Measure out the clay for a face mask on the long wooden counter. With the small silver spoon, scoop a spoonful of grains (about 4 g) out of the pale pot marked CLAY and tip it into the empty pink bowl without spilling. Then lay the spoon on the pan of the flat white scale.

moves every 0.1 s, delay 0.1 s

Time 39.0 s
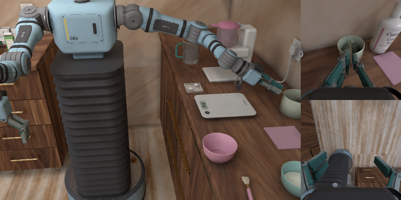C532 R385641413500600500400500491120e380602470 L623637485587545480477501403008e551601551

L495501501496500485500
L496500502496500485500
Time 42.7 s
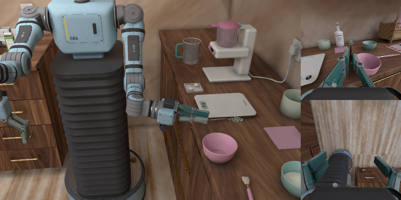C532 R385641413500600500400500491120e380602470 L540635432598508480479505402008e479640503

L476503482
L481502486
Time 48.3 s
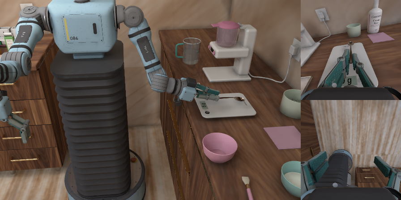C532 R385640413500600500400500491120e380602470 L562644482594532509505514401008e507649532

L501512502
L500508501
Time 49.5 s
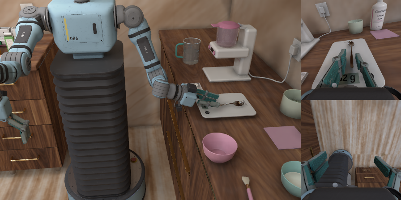C532 R385641413500600500400500491120e380602470 L563650483594532511507513401026e506650535

L499497500
L497494500500500500508
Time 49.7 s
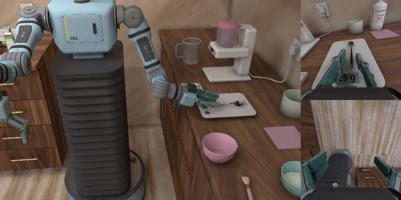C532 R385641413500600500400500491120e380602470 L563650483594532511507514401034e507649534

L492488498499501500500
L488480497498503500500
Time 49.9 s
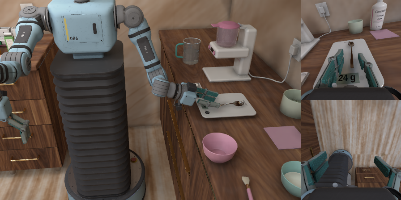C532 R385641413500600500400500491120e380602470 L562649483594532511507514401042e506649534

L484473497496505500500
L481468497494506500503
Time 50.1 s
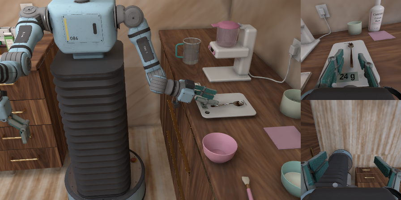C532 R385641413500600500400500491120e380602470 L558643482594533507503511401042e504650533

L482469497494507500500
L483471497494507500500
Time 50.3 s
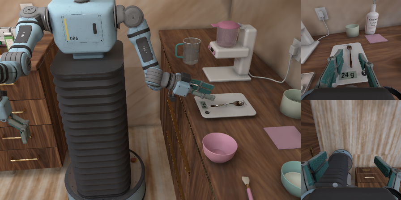C532 R385641413500600500400500491120e380602470 L554636482594534500497506400045e502650531

L488479498495505500500
L492486498497503500500
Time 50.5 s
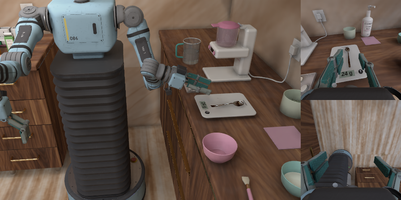C532 R385641413500600500400500491120e380602470 L551631481594534494493503400045e501650530

L497493499
L500498500
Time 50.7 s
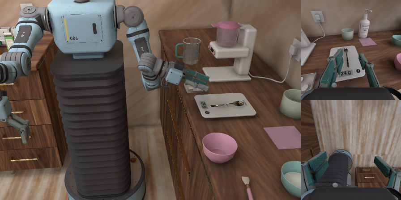C532 R385641413500600500400500491120e380602470 L549628481593535491490500400045e500650529

hold
hold
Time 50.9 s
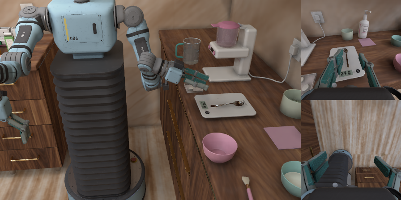C532 R385641413500600500400500491120e380602470 L549627481593534491490500400045e499650528

L503505500500499500486
L507511500500497501472
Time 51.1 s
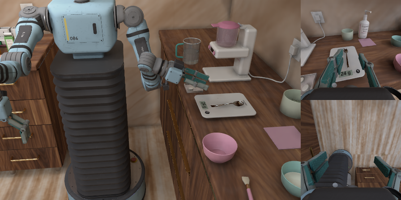C532 R385641413500600500400500491120e380602470 L549628481594534491491500400045e499650528

L514519500500495502500
L519525500500493503485
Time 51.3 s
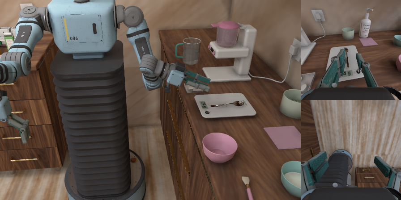C532 R385641413500600500400500491120e380602470 L553632481593535495495500400017e503650530

L519527500500493503500
L516526500500495503500
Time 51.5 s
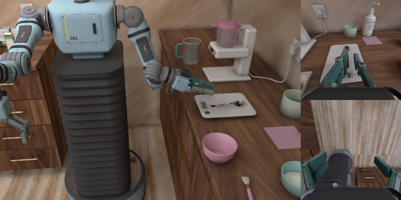C532 R385641413500600500400500491120e380602470 L556637481593537500500500400016e505649531

L509522500500497502500
L503517500
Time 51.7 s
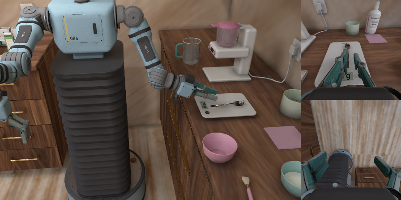C532 R385641413500600500400500491120e380602470 L560643481592538503504501400016e508648532

L500512500499500501500
L500507500
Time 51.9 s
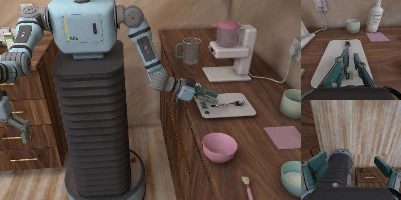C532 R385641413500600500400500491120e380602470 L560646481592538504504501400016e507649533

L500503500
hold
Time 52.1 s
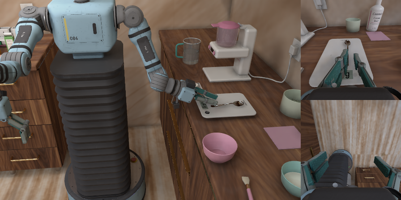C532 R385641413500600500400500491120e380602470 L560647480592539504504500400016e507649533

hold
L500500500
L500502500
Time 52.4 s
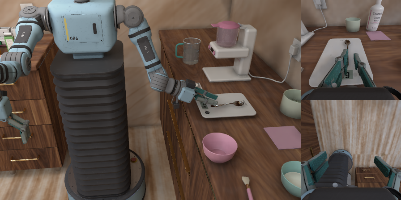C532 R385641413500600500400500491120e380602470 L560647480592539504504500400016e507649534

L500504499
L500504499
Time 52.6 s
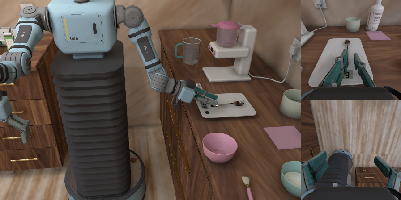C532 R385641413500600500400500491120e380602470 L560648480592539504504500400016e507649534

L500504500
L500503500
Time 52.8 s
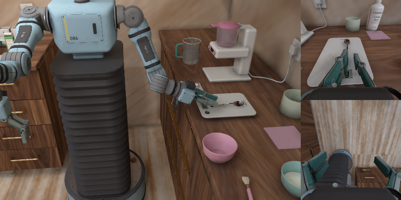C532 R385641413500600500400500491120e380602470 L560649480592539504504500400016e507649534

L500500500
hold
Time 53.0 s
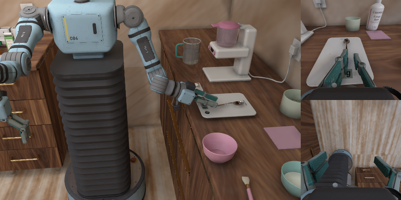C532 R385641413500600500400500491120e380602470 L560649480592539504504500400016e507649534

L500500500
hold
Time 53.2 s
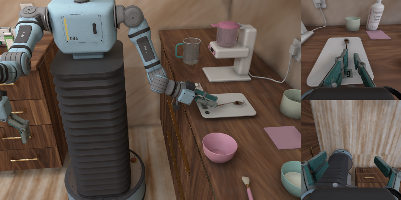C532 R385641413500600500400500491120e380602470 L560649480592539504504500400016e507649534

hold
hold
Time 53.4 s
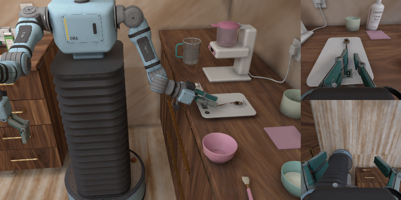C532 R385641413500600500400500491120e380602470 L560649480592539504504500400016e507649534

L500499500
L500497500500500500511
